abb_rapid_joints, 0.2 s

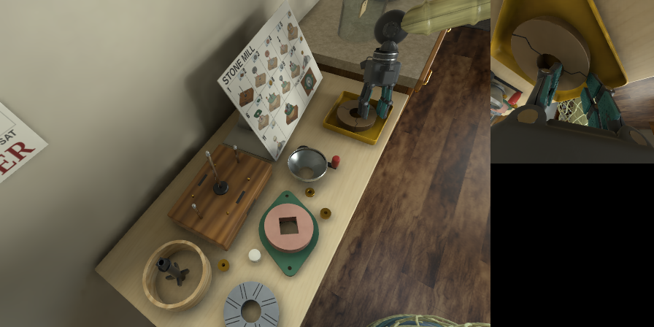R joints 146 67 17 101 -48 -73 61, 619 -502 41, -17 38 -91, -79 -60 -10, 46. Torso joints 576. Camera 526 183 675, 41 -41 -82, -80 -58 -12
MoveAbsJ [145.7,66.6,17.0,101.0,-48.2,-72.5,61.0], vmax, fine, tool0;
g_MoveTo 45.6;
Set_torso [576.3];

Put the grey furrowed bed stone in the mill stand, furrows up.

g_MoveTo 55.7;
